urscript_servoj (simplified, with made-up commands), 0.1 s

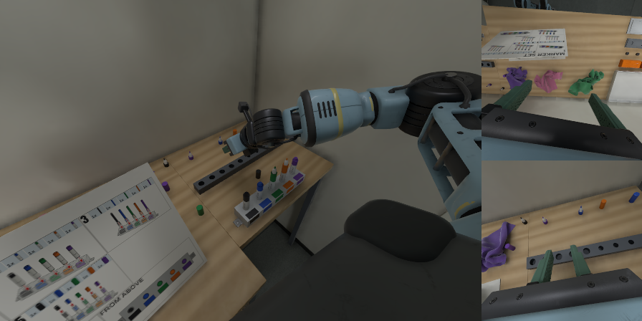R joints 128 56 -113 113 -132 49 67, 607 -259 152, 70 12 -70, 17 -99 0, 34. L joints 4 141 40 73 134 -107 19, 464 374 491, 0 0 -100, 0 100 0, 110. Torso joints 412. Base. Head -31 42. Camera 183 -43 524, 63 -38 -67, -51 -86 0
right: servoj([2.2345, 0.9801, -1.9774, 1.9762, -2.3076, 0.8476, 1.1773])
right: rq_move(177)
left: servoj([0.0733, 2.4671, 0.7062, 1.2766, 2.3433, -1.8723, 0.3258])
left: rq_move(0)
set_torso([0.412])
set_base([0.000, 0.000, 0.0000])
set_head([-0.5387, 0.7391])

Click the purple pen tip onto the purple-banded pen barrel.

right: servoj([2.1593, 0.8326, -1.9477, 1.7841, -2.2961, 0.7978, 1.1677])
left: servoj([0.0713, 2.4657, 0.7054, 1.2792, 2.3432, -1.8699, 0.3266])
